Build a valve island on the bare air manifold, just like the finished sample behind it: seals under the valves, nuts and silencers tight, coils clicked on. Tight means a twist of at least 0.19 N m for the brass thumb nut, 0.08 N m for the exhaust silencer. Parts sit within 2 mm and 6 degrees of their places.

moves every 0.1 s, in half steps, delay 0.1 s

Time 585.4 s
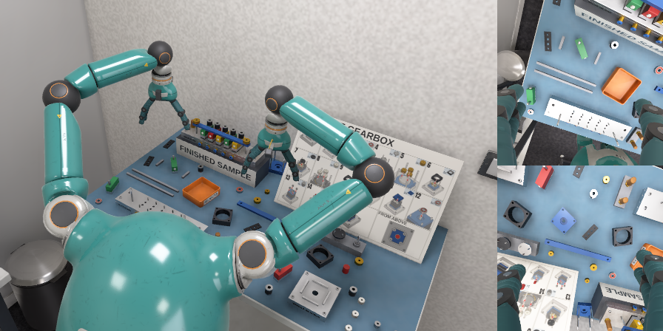C539 R524697487500600500402500521126t500425646i512574647m488574647e578659438 L442698544500600500598500480126t500575645i512426647m488426647e383654501

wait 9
R500502500t500501500i500499500m500499500
R500508500500502500500t500509500i500491500m500491500
R499514502500504500500t500512500i500488500m500488500
R497520501500506500500t500511500i500489500m500489500
R497524501500506500500t500508499i500490499m500490499
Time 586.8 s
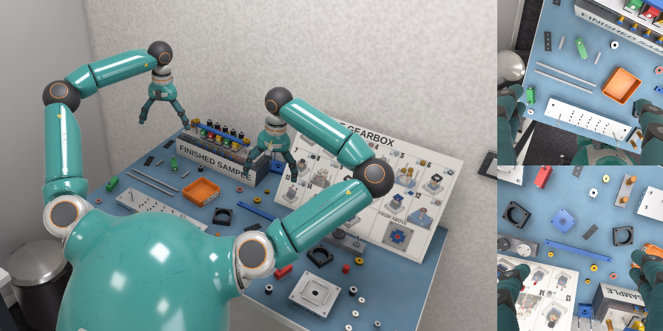C539 R524699487500600500403500522115t500433646i512565647m488565647e578659439 L442698544500600500598500480126t500575645i512426647m488426647e383654501

R497528501500508500500t500506500i500489500m500489500
R497530503500508500500t500506500i500489500m500489500
R497534503500510500500t500506500i500488500m500488500
R497536503500510500500t500507500i500489496m500489496
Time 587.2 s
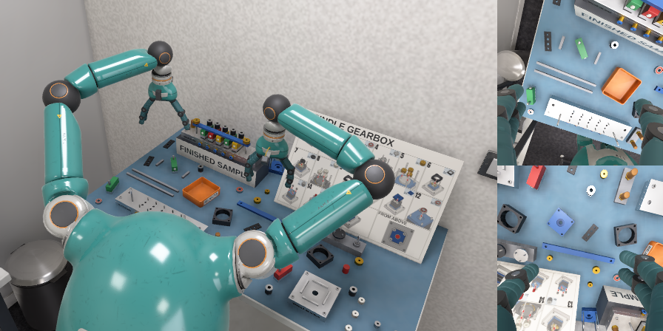C539 R524706488501600500404501528091t500443646i512551647m488551647e579661439 L442698544500600500598500480126t500575645i512426647m488426647e383654501

R497536503500510500500t500508499i500489491m500489491
R497536503500510500500t500508500i500487485m500487485
R497536503499510502500t500509497i500489488m500489488
R497536503502510501500t500509493i500489492m500489492
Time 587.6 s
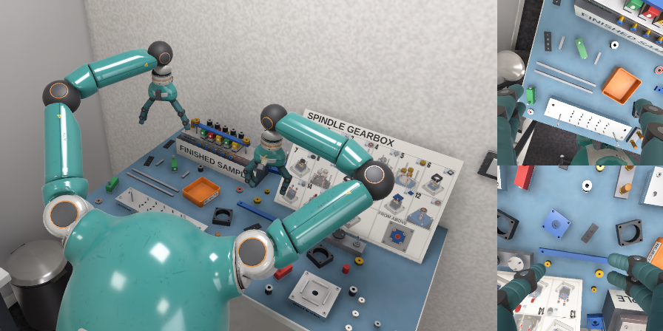C539 R523713488501600499406501535068t500451645i512536638m488536638e580663440 L442698544500600500598500480126t500575645i512426647m488426647e383654501

R497536503502510501500t500509489i500491497m500491497e502504501
R497536503500510500500t500512487i500496499m500496499e501502503
R497536503500510500500t500511491i500497500m500497500e500504504
R497538503500510500500t500509495
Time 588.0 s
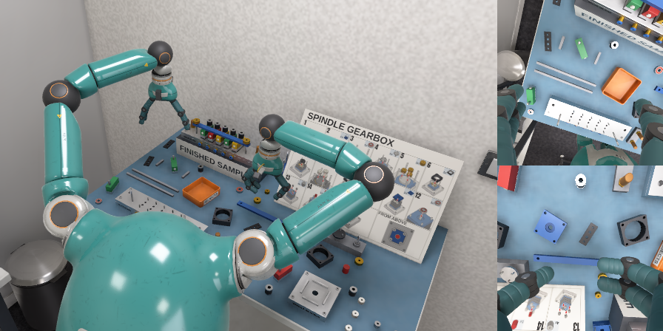C539 R522721489500600500409500542044t500464635i512525631m488525631e580664441 L442698544500600500598500480126t500575645i512426647m488426647e383654501

R497536503500510500500t500506498
R497536501500510500500t500498503
R497536501500510500500t500503500
R497536503502510501500
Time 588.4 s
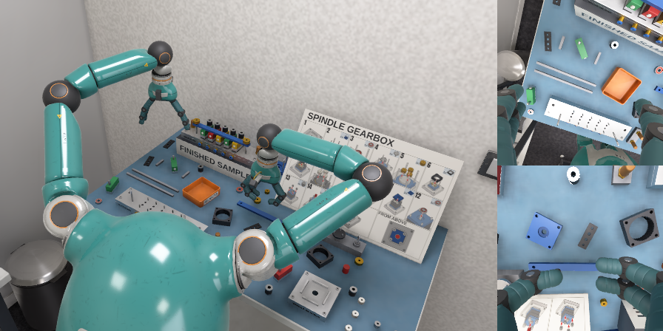C539 R522730489500600499413501549035t500471631i512524631m488524631e580666443 L442698544500600500598500480126t500575645i512426647m488426647e383654501

R496536505502510501500
R497536503500510500500
R497536503500510500500
R497536503500510500500
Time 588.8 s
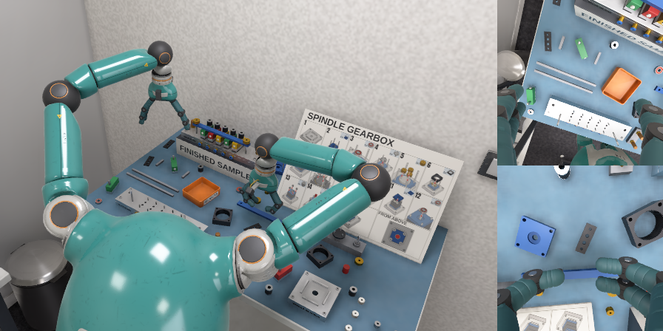C539 R521738490500600500417500556032t500475630i512524631m488524631e580668446 L442698544500600500598500480126t500575645i512426647m488426647e383654501

R497534503500510500500
R497530501500508500500e496502509
R497528501500508500500
R497524501502508501500
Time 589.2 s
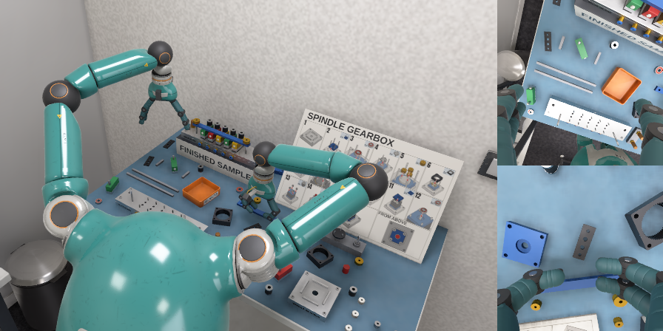C539 R520744490500600500421501561032t500475630i512524631m488524631e580669448 L442698544500600500598500480126t500575645i512426647m488426647e383654501

R497522501
R499520502500504500500
R499516502
R499512502500502500500
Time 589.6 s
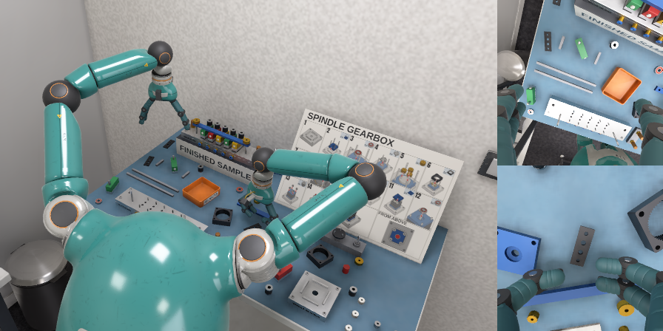C539 R520750491500600500424500565032t500475630i512524631m488524631e580671450 L442698544500600500598500480126t500575645i512426647m488426647e383654501

R500506500
hold
hold
hold
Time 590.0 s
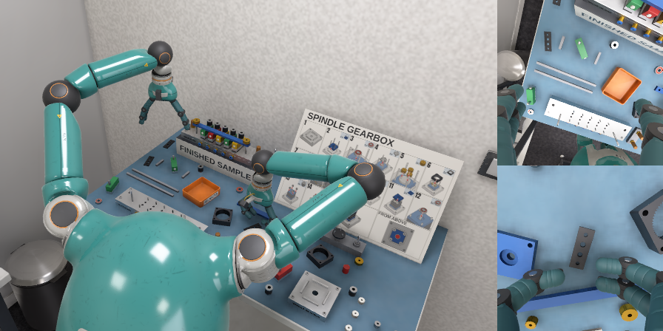C539 R520751491500600500424500565032t500475630i512524631m488524631e580671450 L442698544500600500598500480126t500575645i512426647m488426647e383654501

R500514500500498500500
R499530497500496500500
R499536497
R500530500
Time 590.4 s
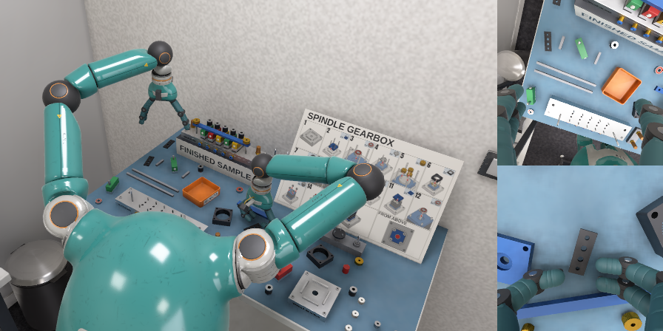C539 R520755490500600500423500564032t500475630i512524631m488524631e580673451 L442698544500600500598500480126t500575645i512426647m488426647e383654501

R500518500
hold
hold
Rt500504500i500495500m500495500
hold
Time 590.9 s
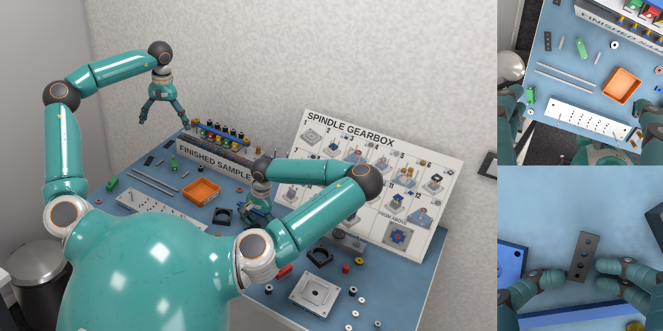C539 R520758490500600500423500564031t500475630i512524630m488524631e580674452 L442698544500600500598500480126t500575645i512426647m488426647e383654501

Ri500495500m500495500
Rt500503500i500495500m500495500
Ri500495500m500495500
Rt500503500i500495500m500495500
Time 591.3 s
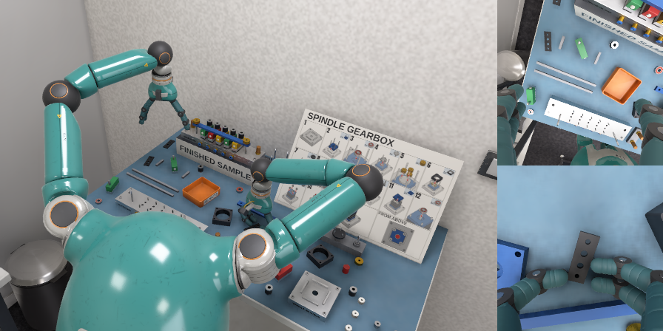C539 R520758490500600500423500564023t500479629i512518630m488518631e580674452 L442698544500600500598500480126t500575645i512426647m488426647e383654501

Rt500504500i500501500m500495500
Rt500499500i500502500m500495500
Rm500495500
Rt500501499i500498499m500500499
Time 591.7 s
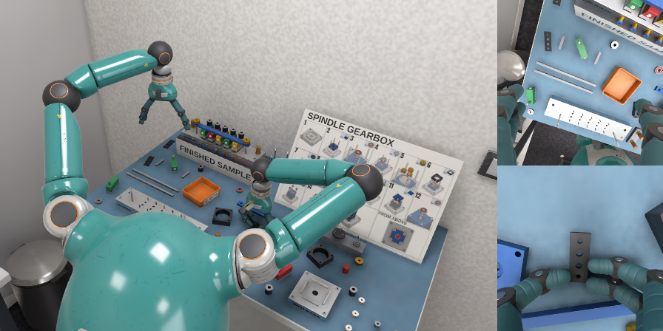C539 R520758490500600500423500564017t500481630i512517631m488513631e580674452 L442698544500600500598500480126t500575645i512426647m488426647e383654501

Rt500504498i500496499m500500499
Rt500505498m500500499
Rt500504499m500498499
hold
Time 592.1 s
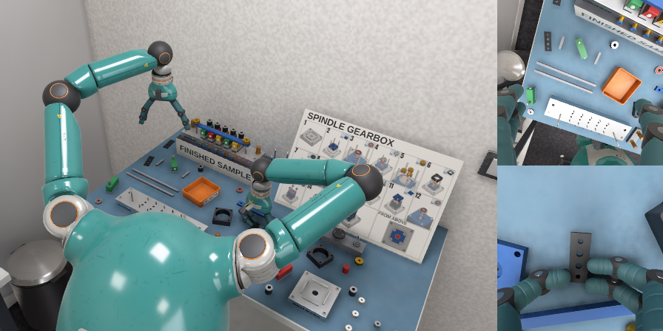C539 R520758490500600500423500564015t500481629i512515630m488513630e580674452 L442698544500600500598500480126t500575645i512426647m488426647e383654501

Ri500497499
Rm500497499
Rt500504499
hold
Rt500505498i500496499m500496499
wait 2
R500494500
R500484500
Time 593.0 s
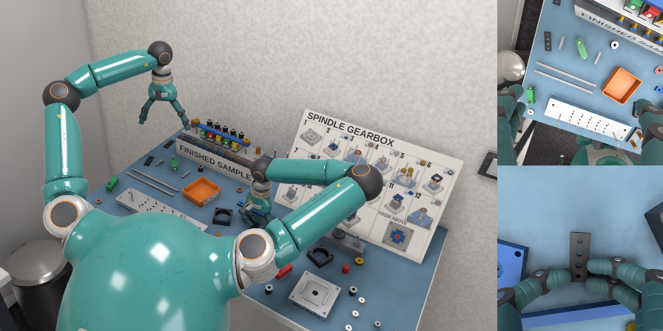C539 R520758490500600500423500564015t500482629i512515630m488513631e580674452 L442698544500600500598500480126t500575645i512426647m488426647e383654501

R498466499
R493452501t500505498i500497499m500494497e496476490
R472446506500498500500e482470508
R444450510500496500500e466468532
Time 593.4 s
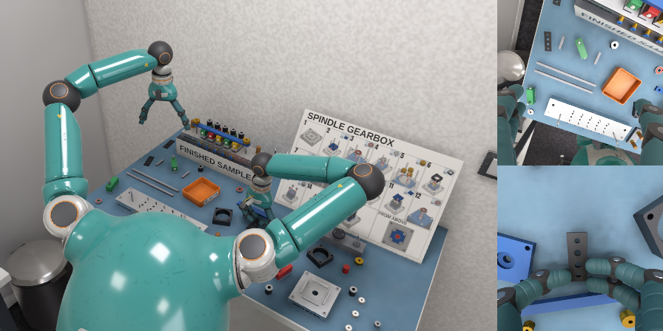C539 R519751490500600500423500564014t500482630i512514630m488513631e579671451 L442698544500600500598500480126t500575645i512426647m488426647e383654501

R415456518500496500500e443466557
R394460522500496500500e424466571
R385466523500494500500e410470574
R381472523499494502500e403474569
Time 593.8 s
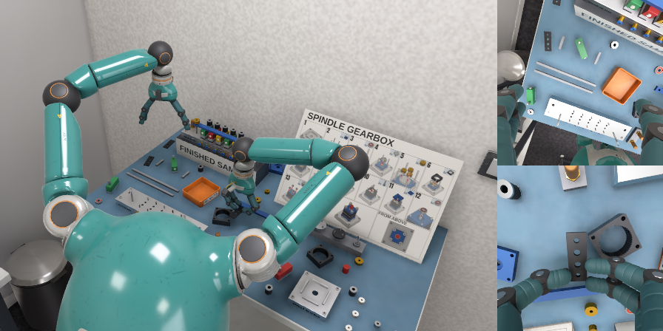C539 R502741494500600500421500561014t500482630i512513630m488513631e568664461 L442698544500600500598500480126t500575645i512426647m488426647e383654501

R380478525499494502500e399482563
R380482525e395488557
R378484524500496500500e392492549
R378486524502494501500e389498541
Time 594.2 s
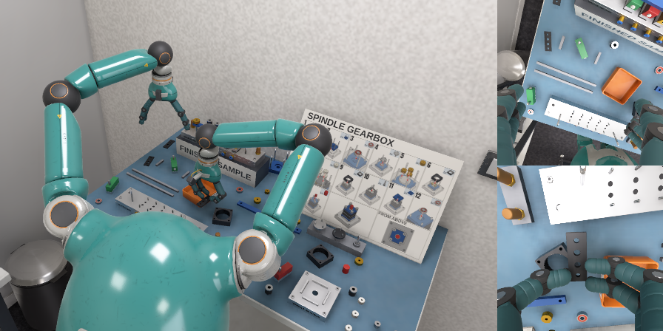C539 R473736500500600500419501558014t500482630i512513630m488513631e539659478 L442698544500600500598500480126t500575645i512426647m488426647e383654501

R378488524502494501500e386502532
R380486525499494502500e387506524
R383484524501494503500e390510516
R395490520502496501500e399516509
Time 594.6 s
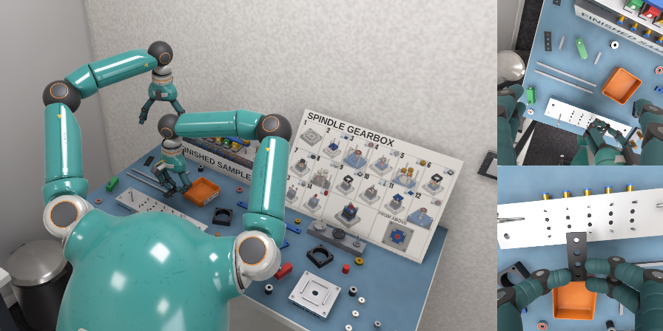C539 R447733505500600499416501554014t500482630i512513630m488513631e514661484 L441698544500600500598500480126t500575645i512426647m488426647e383654501

R421502516502496501500e419516504
R448516511
R473534509
R490546504
